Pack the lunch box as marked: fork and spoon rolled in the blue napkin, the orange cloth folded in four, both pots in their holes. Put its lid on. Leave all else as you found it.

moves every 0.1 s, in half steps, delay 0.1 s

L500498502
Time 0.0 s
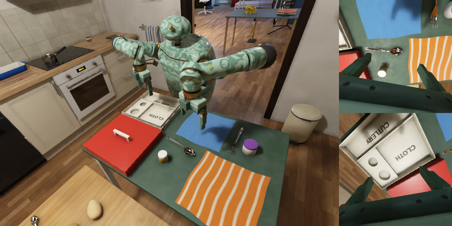C540 R453627451500600501558501419110e417575513 L512625381501600500558500419110e581569403

R502492501e505486503 L502492501e497474513
R503476503e515462509 L502478501e491434531
R503460505e520442514 L503460503499500502500e487412538
R503452503498500500500e522438515 L501450504e488412534
R502452500e521442511 L500450502e485422524
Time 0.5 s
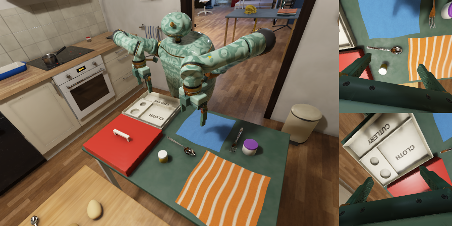C540 R454619452499600500558501419110e421564516 L513618381500600500558500419110e579553410

R500460498e518450508 L500460498e487436514
R498476499e514462505 L498476499500500498500e487452505
R498492500502500500500e507482502 L498492499e490474500
L498500500500500500500e496492501
L500500500
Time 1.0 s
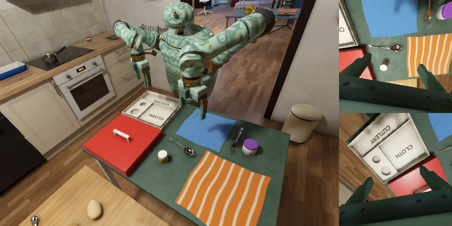C540 R454614451500600501558501419110e424556517 L512612381501600500558499419110e576542412

hold
hold
E496499
E478496
E447491
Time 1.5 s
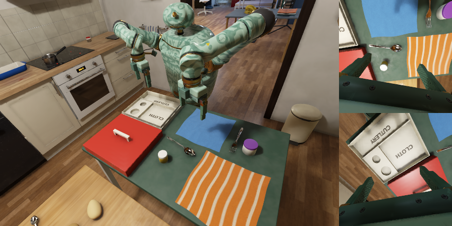C540 R454613451500600501558501419110e424556517 L512612381501600500558500419110e576542412

E413485
E386481
E372479
E375479
E393482
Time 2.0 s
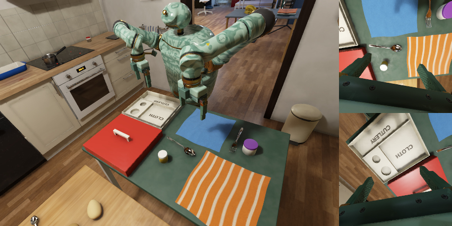C540 R454613451500600501558501419110e424556517 L512612381501600500558500419110e576542412

E426487
hold
hold
hold
hold
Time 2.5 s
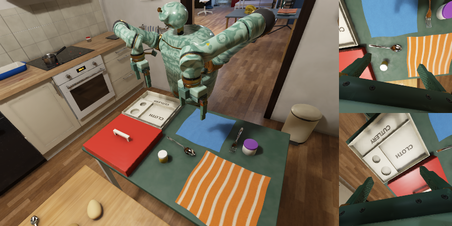C540 R454613451500600501558501419110e424556517 L512612381501600500558500419110e576542412

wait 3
B499501501
B497505505
B494511510
B491517515
B489522519
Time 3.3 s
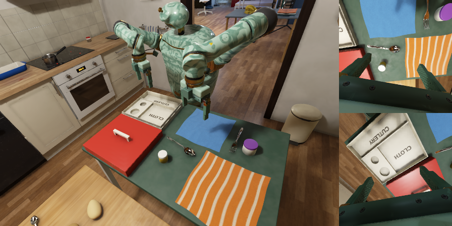C540 R458613448500600501560501420110e429556512 L518612379501600500560499420110e584542411

B486526523
B483530528
B481534531
B480537533
B478538535
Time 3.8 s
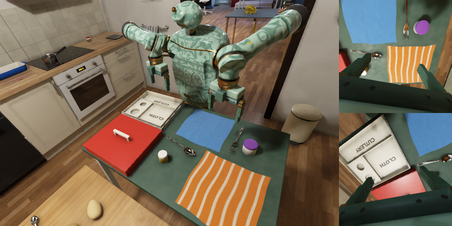C540 R483613434500600501568501426110e448556493 L550612371501600500568499426110e613542410

B478539535
B478539535
B478538535
B480537533
B481534531
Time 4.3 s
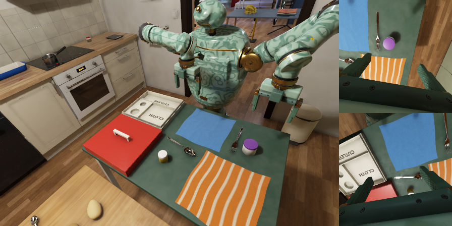C540 R517613419499600501577501436110e475556473 L592612366500600500577500436110e649542413

B483531528
B485527524
B488522520
B491517515
B494511510
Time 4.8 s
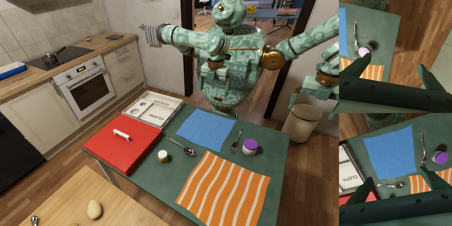C540 R543613412499600501582501443110e493556463 L622612366500600500582500443110e672542417

B497505505
hold
hold
hold
hold
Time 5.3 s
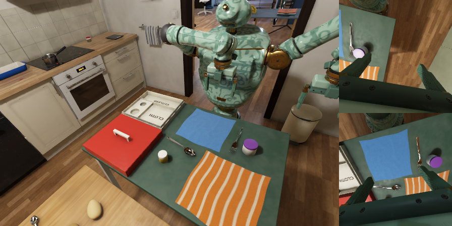C540 R546613411499600501583501444110e495556462 L626612366501600500583500444110e674542418

hold
hold
R485488511499512499494 L481498509500500500492e499504493
R468482524499524499482 L462504518501500501481e498512483
R444498540499536499500 L445528529e496522466
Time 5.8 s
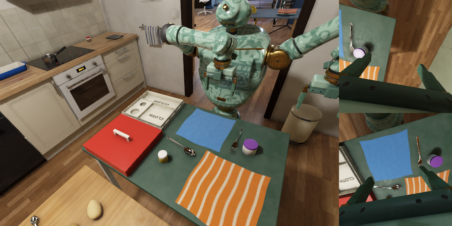C540 R544612412500600500579500439092e491556465 L623612367500600500583500444096e674543416

R428520552500548500488 L432554532500500500490e482518457
R421530556500552500500 L428566533
R418534556500552500488 L426568535499500501489
R419534557500552500500 L426568535e449512449
R421534559501552501490 L426568535500500503489e452528441
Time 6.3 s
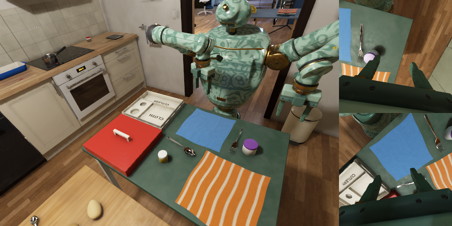C540 R524618426500600499545499411068e471560481 L605628376501600500583499444070e663545403

R421532556501550501500 L426568535e445536439
R421532556503550500494 L426570535500500503490e435538440
R419534557501552499500 L426568535e432546443
R419534557500552500493 L427568536500502503489e430558444
R421532556501550501500 L427570536e426566448
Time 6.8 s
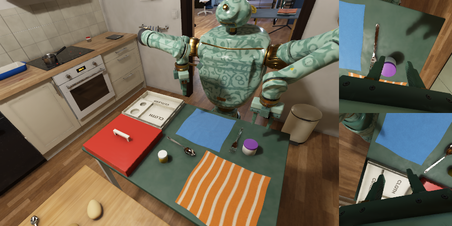C540 R502627442501600499498499400045e458568503 L585646385501600500583499444038e645557387

R424532556501550501493 L430568534500500503496e430566456
R421532556501552501500 L445564526e441558467
R424534556501550501500 L464556517e453542481
R440538544500540500500 L483534508
R460538528500528500500
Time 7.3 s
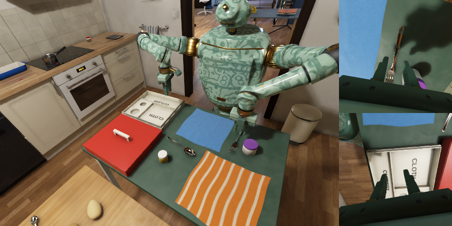C540 R482637457500600500453500412038e453578525 L571663392501600500583500444034e630569380

R482522513501514501500
R496506504501504501497
R500500500501500501497
hold
hold
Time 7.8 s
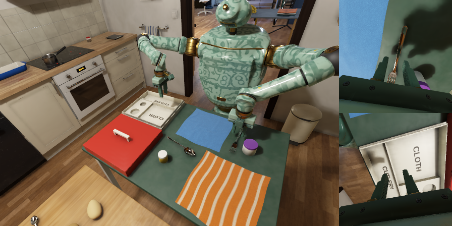C540 R478641459500600500445500416035e452580527 L570664392500600500583500444034e630569380

hold
hold
hold
R501498501 L501498501
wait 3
L501502499
L500506497500498500500
L500508497
L500510497
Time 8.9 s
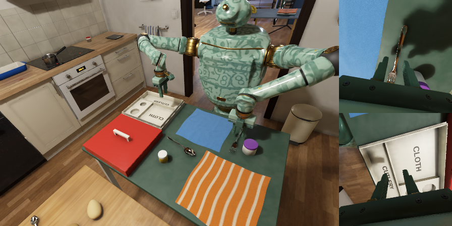C540 R478641459500600500445500416035e452580527 L570664391500600500583500445034e630570380

L500510497
L500510497501498499500
L502510496
L502510496500498500500
L499508496
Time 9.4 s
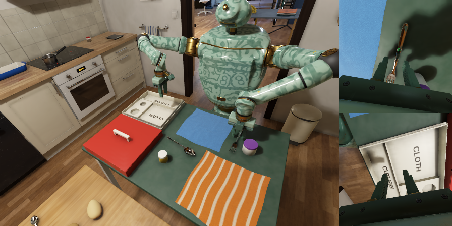C540 R478641459500600500445500416035e452580527 L571667390500600501584500446034e629571379

L500510497
L501510499
L500510500
L500510500
L500510500
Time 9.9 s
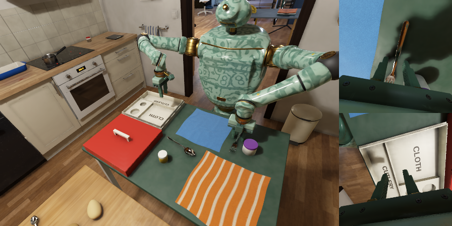C540 R478641459500600500445500416035e452580527 L570670389500600500584500446034e628573379

L501510501
L501500501
hold
hold
hold
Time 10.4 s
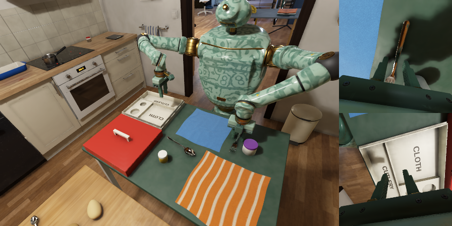C540 R478641459500600500445500416035e452580527 L570671389501600500584500446034e628573379

hold
hold
L501498501500498500488
L501496501500498500466
L500496500500500500500
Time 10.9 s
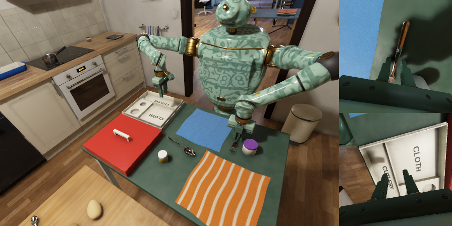C540 R478641459500600500445500416035e452580527 L571670389500600500585500447007e628573379

hold
hold
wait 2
L501468501
L501436501
L503414503e533456516
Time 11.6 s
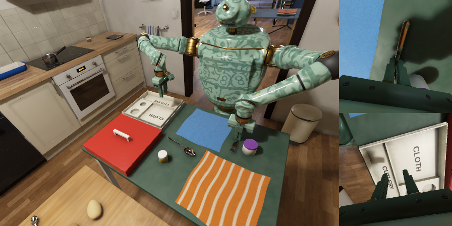C540 R478641459500600500445500416035e452580527 L570666389500600500585500447007e630568380

L508402503e546466515
L527402506e560468518
L545406508e570464526
L556412511e575466532
L562418514e578474535
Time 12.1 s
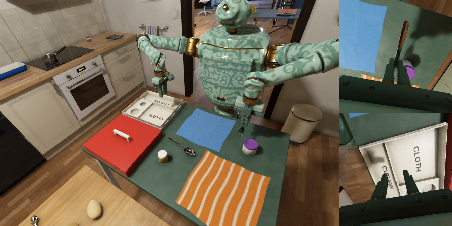C540 R478641459500600500445500416035e452580527 L577640391500600500585500447007e647559387

L559428511
L549442509
L528466507
hold
hold
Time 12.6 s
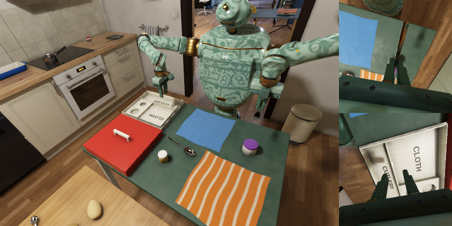C540 R478641459500600500445500416035e452580527 L589626393500600500584500446007e659556393

hold
hold
Le497480511
L500498500e489456526
Le483444535
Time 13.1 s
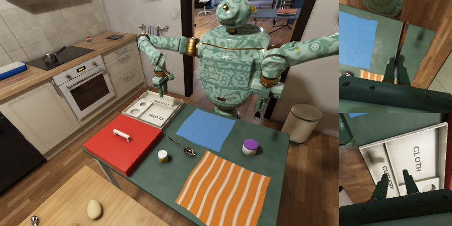C540 R478641459500600500445500416035e452580527 L589626393501600500585500447007e658551395

Le478444539
Le474444540
L506500497500502500500e481456536
L533514492500510500500e527508506
L565528482499518501500e577558484
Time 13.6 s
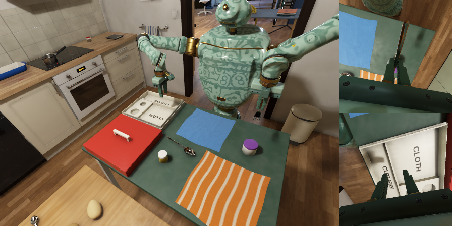C540 R478641459500600500445500416035e452580527 L590626393501600500584500445007e656542403

L589538473499524501500e601580489
L598544471499528499500e605588502
L599546472499528499500
L596542475497526497500
L583536478497522497500
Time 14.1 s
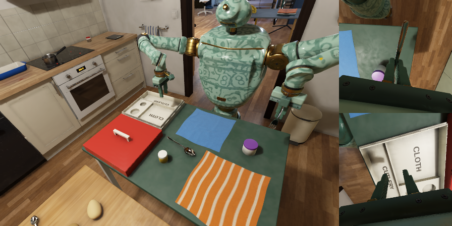C540 R478641459500600500445500416035e452580527 L613638386498600501568501427007e685569405

L566530483499518496500e552576528
L554526486499516496500e533530530
L556528484500520497500
L563534483499528499500
L536532492499532499500
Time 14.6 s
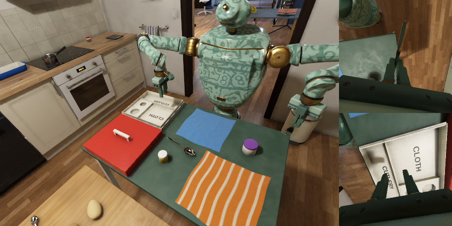C540 R478641459500600500445500416035e452580527 L630647381500600500553501415007e694575414

L470516511499532499500
L418504526501532499500
L407500531503528500500e455680424
L409500528501526501500e430678429
L401498528499530501500
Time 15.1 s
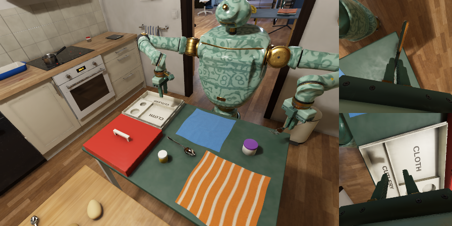C540 R478641459500600500445500416035e452579527 L617650385500600501526501404007e685606400

L390498530497532500500
L388496531497532500500e383534431
L392496533500530500500e387506441
L395496533501530501500e390494451
L394498535501530501500e387498462
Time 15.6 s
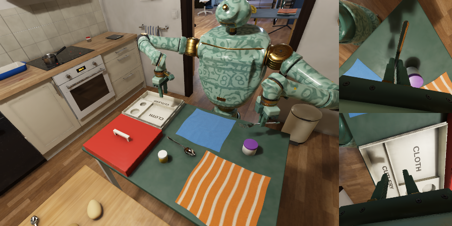C540 R478641459500600500445500416035e452579527 L592650392501600499500499400007e660616385

L394504535500532503500e386506476
L396510538501532504500e390506486
L400518542503532503500e393516498
L402524543501534501500e392530512
L403528545500536503500e395538525
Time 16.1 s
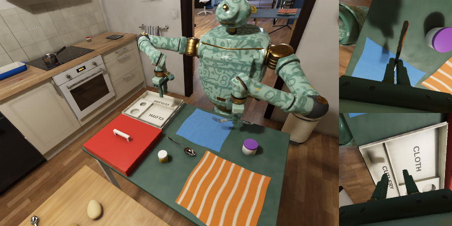C540 R478641459500600500445500416035e452580527 L561652403501600500467500406007e622619379

L407528547501534504500e405530529
L416526541503530503500e418522529
L430522534501524501500
L461514519500512503500
hold
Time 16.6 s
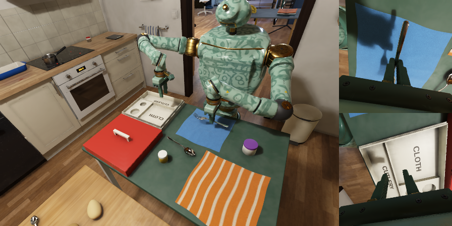C540 R478641459500600500445500416035e452580527 L538659414501600499442500418007e602624386

L501500501503500503500
L503500500
hold
hold
L503502503
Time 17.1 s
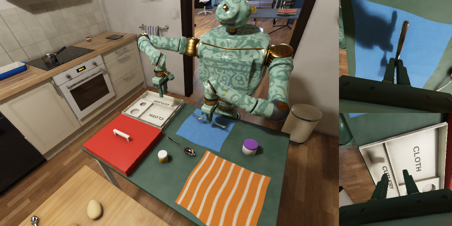C540 R478641459500600500445500416035e452580527 L538659414500600500442500419007e602624386

L508518509
L511538515
L508546512
L505542506500500500518
L503524503e505526514
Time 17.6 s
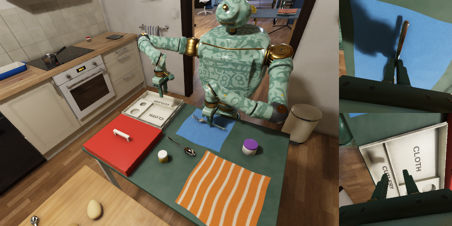C540 R478641459500600500445500416035e452580527 L540667416500600500442500419007e605632389

L501508501
hold
hold
hold
R505488482500502500500 L504470499
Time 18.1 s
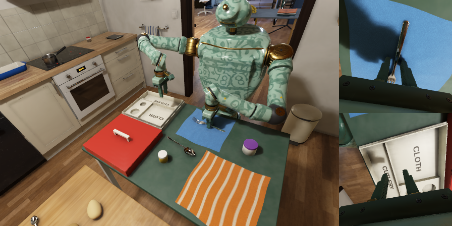C540 R478641459500600500445500416035e452580527 L540670416500600500442500418025e605634390

R510480458499504499500 L513442494500500500503
R517496433499506499500 L538436476
R521518413500508500500 L564440461e559450460
R523528403500508500500 L580450451501498499500e580460466
R525528402499508501500 L586458449501498499503e591464472
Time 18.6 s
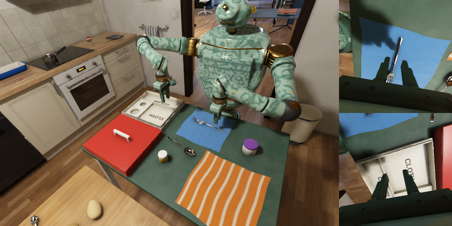C540 R482642440500600501440501420035e454578506 L552655409500600500443500418028e616620381

R524528405497508500500 L587460450e594464479
R522530405497508500500 L589460449499498499500e598464486
R522530405497508500500 L589460449e602452494
R523530403497508500500 L589460449501498499504
R523530403500508500500 L589460449
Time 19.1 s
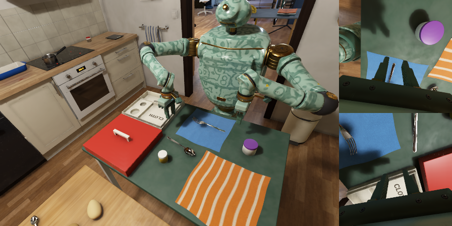C540 R488651414500600501434501425035e463582481 L576644395499600500444499417035e643610378

R522530405500508500500 L586466449
R522532405497508500500 L571482457499498499500
R520532409497508500500 L554500470
R515536427499506501500 L531504483
R509538451497504503500
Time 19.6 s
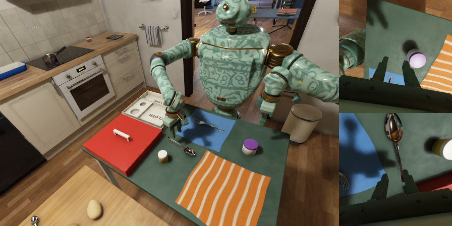C540 R493659392501600501429502429035e477589463 L592640385500600500445500417035e660606383

R503526476
R499508493
R500500500
L501500501
hold
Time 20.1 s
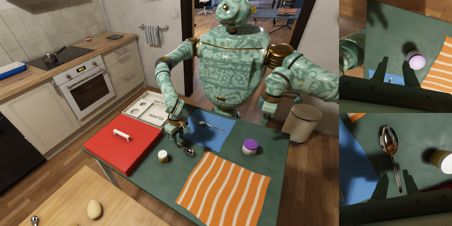C540 R494663387500600500428500430035e483593457 L592640385500600500445500417035e662606383

hold
R499498501
L499500501
R499500501
R499500501
hold
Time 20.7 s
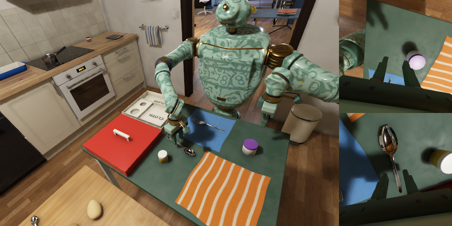C540 R494663387500600500429500430035e483593457 L592641385500600500445500417035e661606383

hold
R500500500
R501506499500502500500
R501510499
R501510499501502499500
R501510499
R501510499500502500500
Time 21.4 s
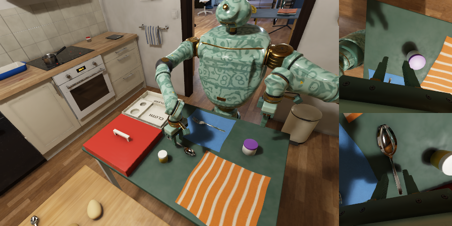C540 R494665386500600501428501431035e485595456 L592641385500600500445500417035e661606383

R501510499
R503510500500502500500
R503510500
R501510499499502499500
R500510500
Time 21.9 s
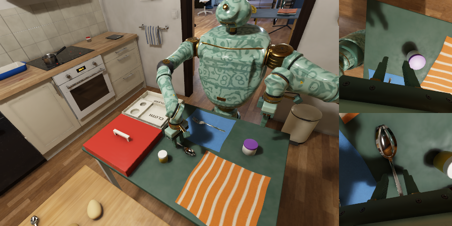C540 R494668386500600501427501432035e485597456 L592641385500600500445500417035e661606383

R500510500
R500510500
R501510501
R501510501
R500498500
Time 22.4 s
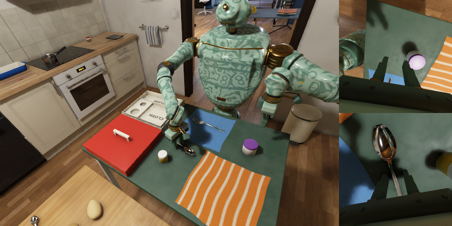C540 R494671386501600500426501433035e486599456 L592640385500600500445500417035e661606383

hold
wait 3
R501500501
R501500501500500500487
R500498503
R500496503500500500465
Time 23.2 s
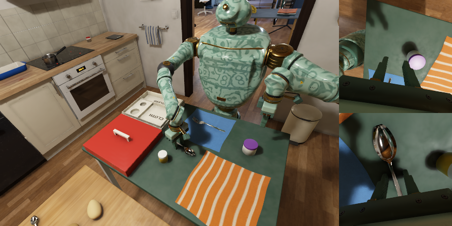C540 R494671386501600500426501433035e486599456 L592641385500600500445500417035e661606383

hold
hold
hold
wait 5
R503498500
hold
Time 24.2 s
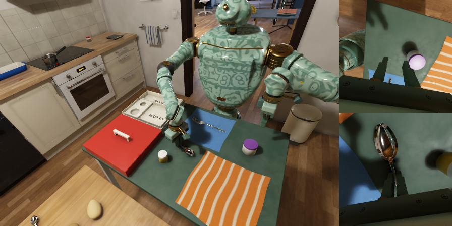C540 R494671386501600500426501433007e485599456 L592641385500600500445500417035e661606383

hold
R500494500500502500500
R501466501500512500500
R501436501500524503500
R505424506500536503500
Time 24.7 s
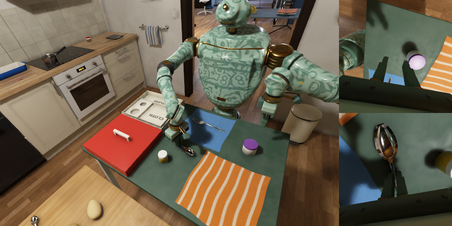C540 R495666386500600500422500437007e485594456 L592641385500600500445500417035e661606383

R514432512500544500500
R522460515501548499500
R530488518501552499500
R534500520500558500500
R534502523500564500500
